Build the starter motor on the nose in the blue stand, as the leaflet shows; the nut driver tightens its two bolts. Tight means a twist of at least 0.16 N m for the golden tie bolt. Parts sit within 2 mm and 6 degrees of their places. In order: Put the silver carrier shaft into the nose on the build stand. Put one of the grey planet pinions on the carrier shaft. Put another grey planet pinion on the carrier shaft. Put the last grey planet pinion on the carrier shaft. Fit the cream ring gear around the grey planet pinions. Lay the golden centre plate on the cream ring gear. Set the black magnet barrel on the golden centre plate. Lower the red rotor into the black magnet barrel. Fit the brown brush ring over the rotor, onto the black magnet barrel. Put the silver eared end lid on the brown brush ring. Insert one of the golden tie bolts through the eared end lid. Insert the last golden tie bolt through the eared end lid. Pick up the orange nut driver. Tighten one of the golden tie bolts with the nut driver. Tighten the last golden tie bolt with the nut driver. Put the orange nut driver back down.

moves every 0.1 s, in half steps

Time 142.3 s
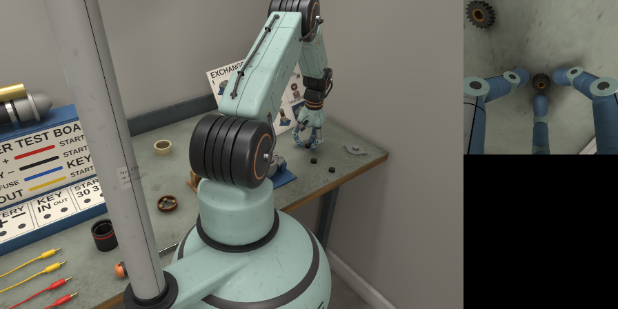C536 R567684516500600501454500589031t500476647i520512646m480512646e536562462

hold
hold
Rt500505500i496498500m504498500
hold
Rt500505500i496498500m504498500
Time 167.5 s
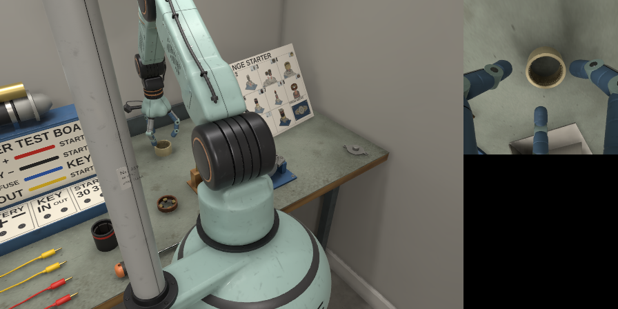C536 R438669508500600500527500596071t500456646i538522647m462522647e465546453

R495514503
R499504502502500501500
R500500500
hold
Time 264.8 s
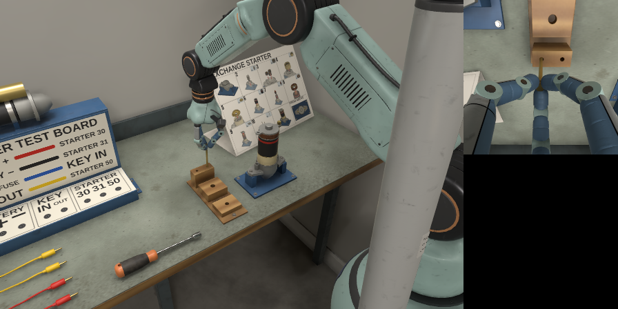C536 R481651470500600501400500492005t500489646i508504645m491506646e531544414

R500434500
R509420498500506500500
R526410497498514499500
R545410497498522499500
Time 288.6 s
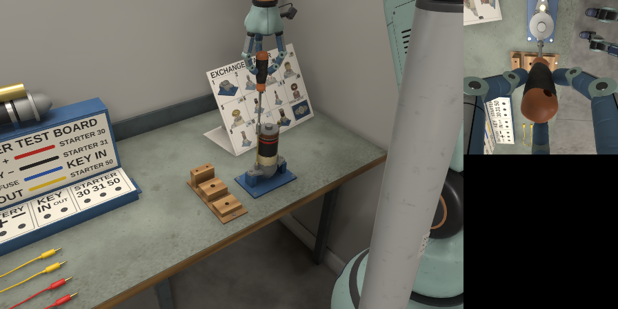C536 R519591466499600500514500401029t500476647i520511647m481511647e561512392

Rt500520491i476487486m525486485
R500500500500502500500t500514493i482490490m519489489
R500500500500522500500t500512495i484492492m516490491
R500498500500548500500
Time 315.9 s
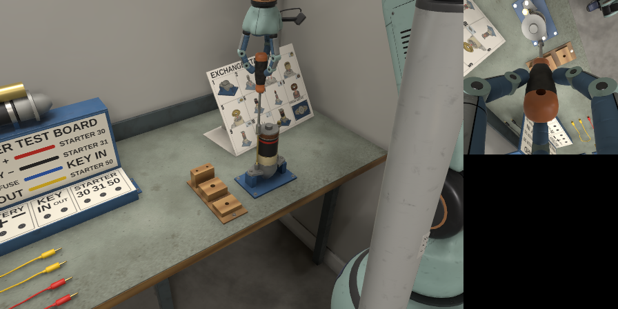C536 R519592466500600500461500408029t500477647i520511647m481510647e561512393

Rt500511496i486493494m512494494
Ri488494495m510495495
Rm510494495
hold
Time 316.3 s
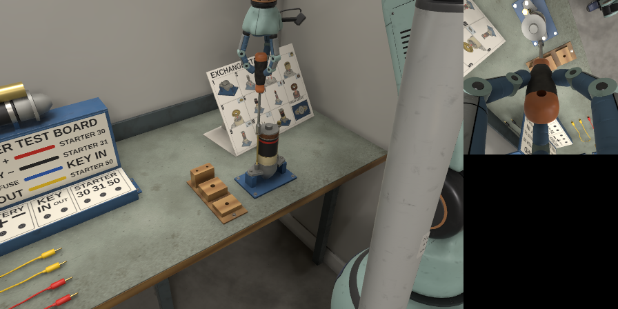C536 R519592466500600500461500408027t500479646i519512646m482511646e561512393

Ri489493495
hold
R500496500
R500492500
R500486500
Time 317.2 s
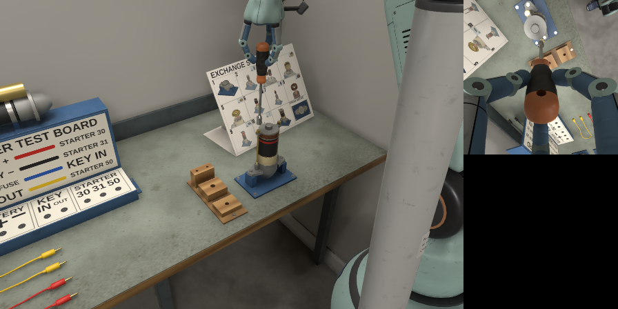C536 R520585467500600500459500409027t500479646i519511646m482510646e561512392

R540490527500508500500t500512494i484490491m516491492
R543498532500508500500i484490492
R538502526500506500500
R528504517500504500500t500512495i484491492m515492492
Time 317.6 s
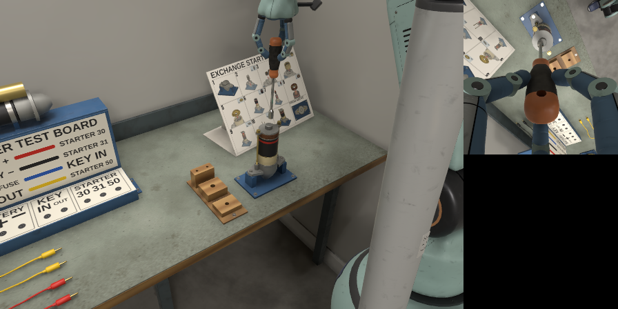C536 R529585473500600500454500411026t500479646i519511646m482510646e563513394

R517506511500504500500
R508504507501504498500
R503502503
hold
hold
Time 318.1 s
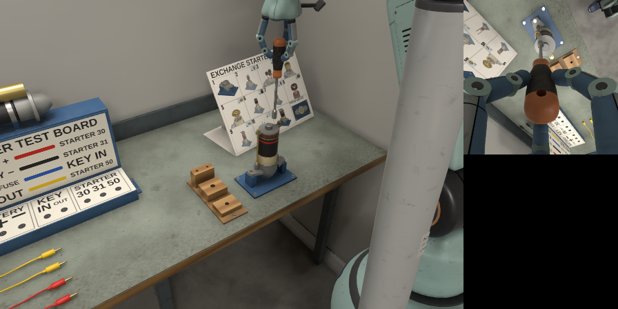C536 R530586474500600500453500412026t500479646i519511646m482510646e564513395

hold
R504502501
R508504502
R509504505
R509504505
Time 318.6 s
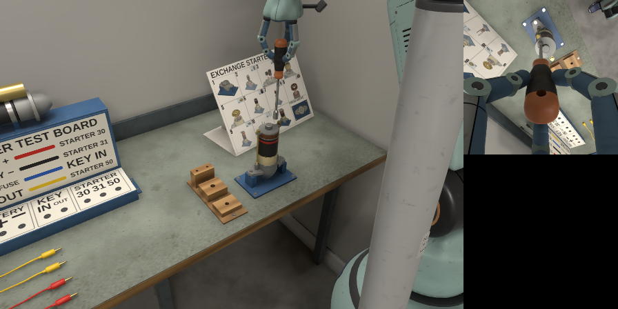C536 R532586475500600500453500412026t500479646i519511646m482510646e564513396

R509504505
R510506503
R510506503
R509504505499498502500
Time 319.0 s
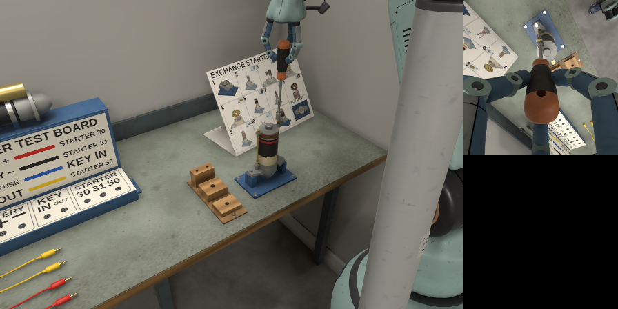C536 R533588476500600500453500412026t500479646i519511646m482510646e565513396

R509504505
R507506504500500500500
R501506502
R498506501
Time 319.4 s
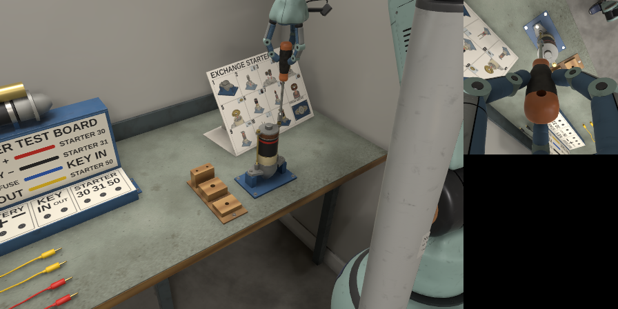C536 R535589477500600500453500412026t500479646i519511646m482510646e565513397

R498506499
R498506499
R498506499
R498506499
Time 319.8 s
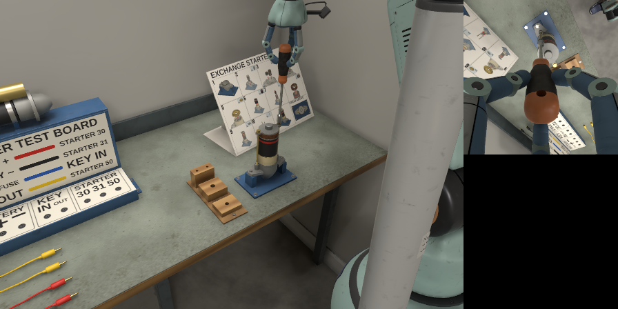C536 R534591477500600500453500412026t500479646i519511646m482510646e565514397

R500506500
R500506500
R500506500
R500500500
hold
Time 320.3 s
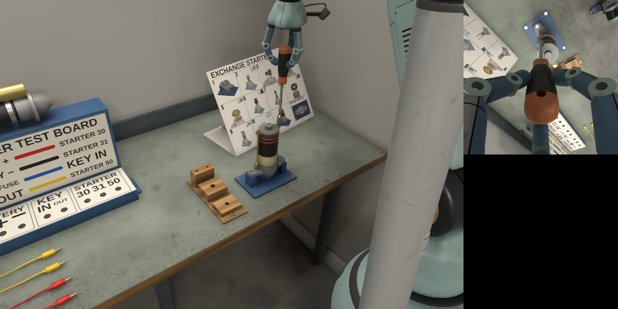C536 R534591477500600500453500412026t500479646i519511646m482510646e565514397

hold
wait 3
R500500500500504500500
R500500500500526500500t500517492i478488487m520488488
R500500500500554500500t500518491i476487486m522487487
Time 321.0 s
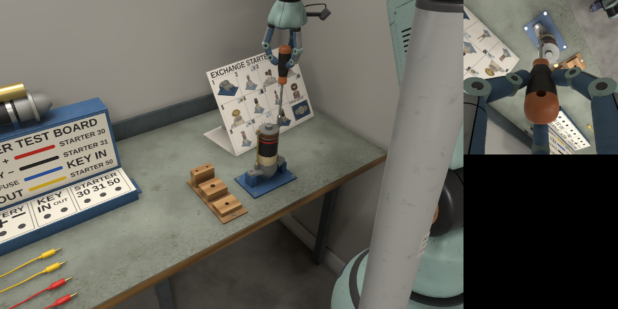C536 R534591477500600500446500416026t500479646i519511646m482510646e565514397

R500500500500580500500
R500500500500600500500
R500500500500608500500
R500500500498608501500
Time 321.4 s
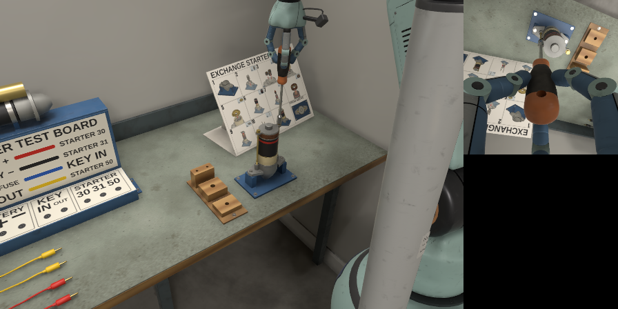C536 R534591477500600500405500470026t500479646i519511646m482510646e564514397

R500500500498606501500
R500500500500608500500
R500500500500610500500
R501500498500610500500
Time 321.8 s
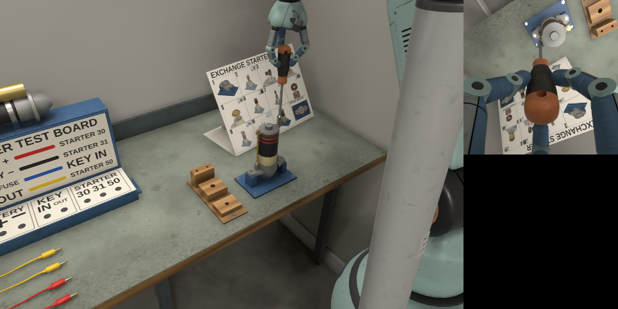C536 R534591477500600500413500549026t500479646i519511646m482510646e565514397

R500500500500606500500
R500500500500608500500
R500500500498608499500
R500500500498606499500
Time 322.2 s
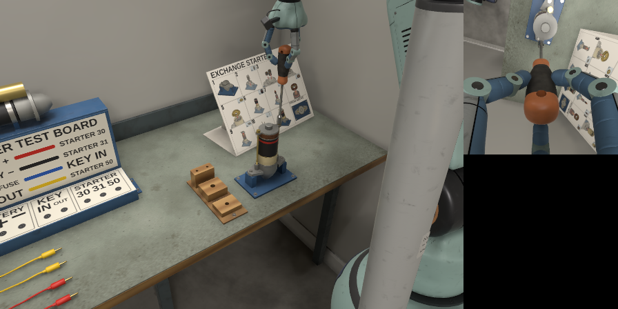C536 R534591476500600500475500597026t500479646i519511646m482510646e564514397

R500500500500608500500
R500500500500608500500
R500500500500610500500
R500500500500610500500
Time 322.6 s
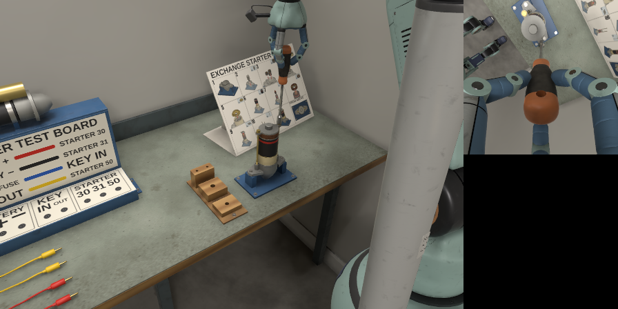C536 R534591477500600500544500590026t500479646i519511646m482510646e564514397

R500500500500608500500
R500500500500610500500
R500500500500608500500
R501500498500606500500
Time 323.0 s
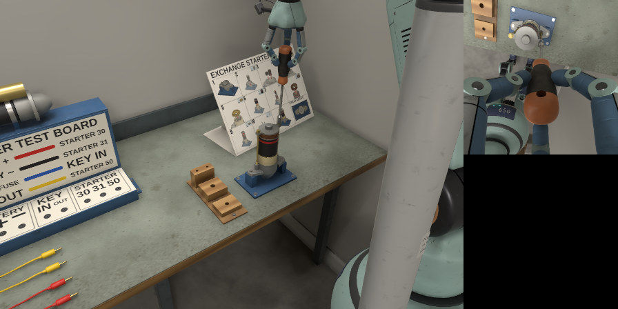C536 R534591477500600500598500520026t500479646i519511646m482510646e564514397

R501500498500608500500
R500500500500608500500
R500500500500608500500
R500500500500600500500
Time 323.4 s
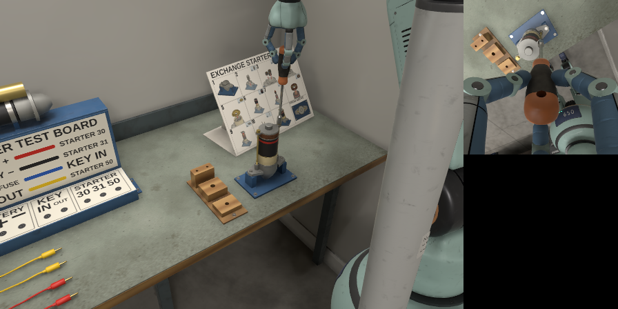C536 R534591476500600500587500451026t500479646i519511646m482510646e565514397

R500500500500562500500
R500500500500522500500
R500500500500504500500
hold
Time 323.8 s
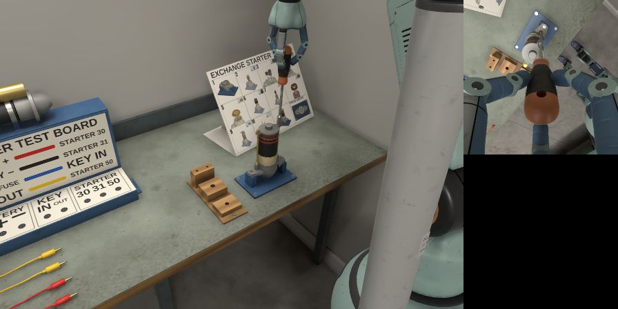C536 R535591476500600500562500422026t500479646i519511646m482510646e565514397

hold
Rt500514494i482490491m518491491
R500500500500494500500t500505498i493496497m506497497
R500500500500472500500t500499500i501500500m499500500
R500500500500446500500t500497500i503501500m497501500
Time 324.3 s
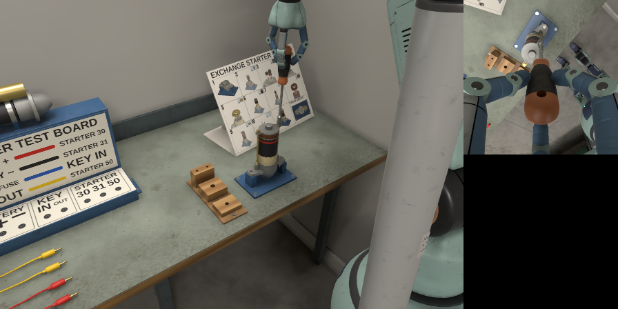C536 R535591476500600500569500428028t500478646i520512646m481511646e565514397

R500500500500420500500t500496500i503502500m497502500
R500500500500402500500
R500500500500396500500m498502500
R500500500500392500500t500498500i501501500m498501500
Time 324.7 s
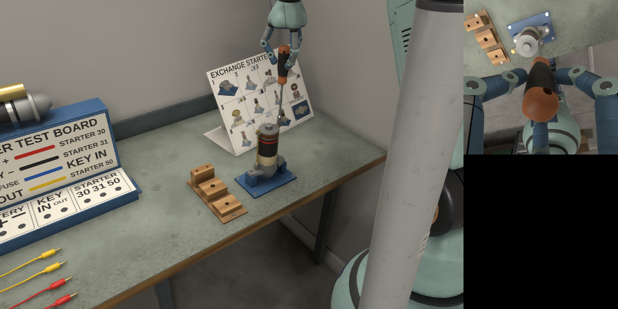C536 R535591476500600500597500477035t500475646i522513646m478512646e565514397

R500500500500392500500i501500500
R500500500500394500500i501500500m499501500
R500500500500394500500i501500500
R500500500500392500500
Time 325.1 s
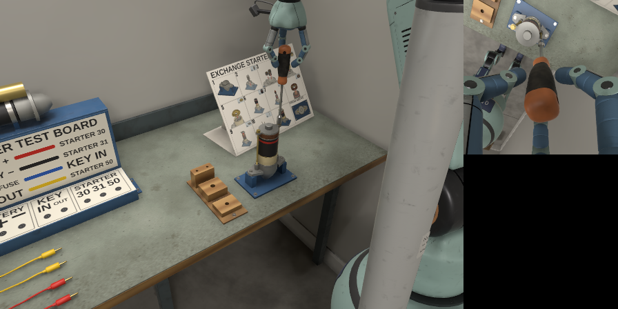C536 R534591476500600500578500562038t500473646i523514646m477514646e565514397

R500500500500392500500t500499500
R500500500500392500500
R500500500500392500500
R500500500500394500500
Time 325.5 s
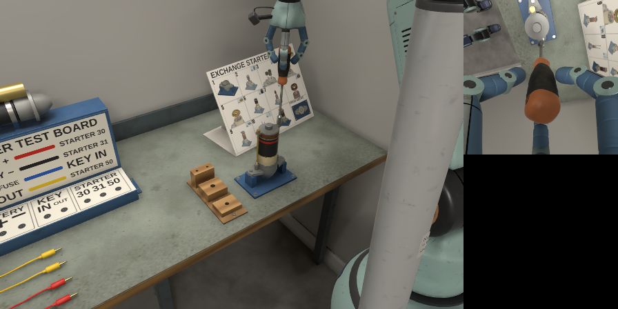C536 R534591476500600500509500600039t500472646i524514646m476514646e565514397

R500500500500392500500
R500500500500394500500
R500500500500394500500
R500500500500394500500
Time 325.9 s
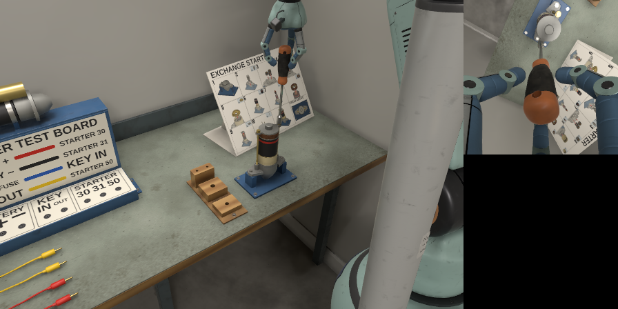C536 R534591476500600500434500575039t500472646i524514646m476514646e565514397

R500500500500394500500
R500500500500394500500
R500498500500394500500
R500498500500394500500
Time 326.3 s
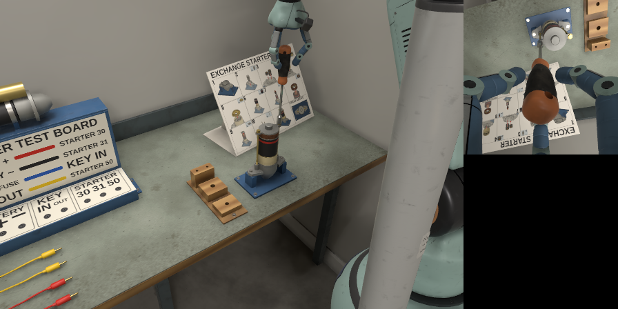C536 R534591476500600500400500504039t500472646i524514646m476514646e565514397

R500500500500394500500
R500500500500392500500
R500500500502392501500
R500500500502400501500
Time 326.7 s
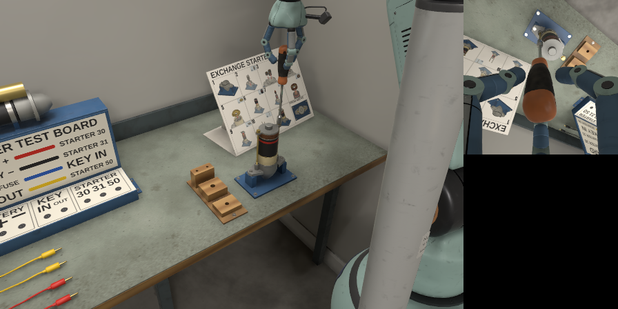C536 R534591477500600500427500431039t500472646i524514646m476514646e565514397

R500500500500436500500
hold
hold
hold
Rt500504500i496498500m503498500
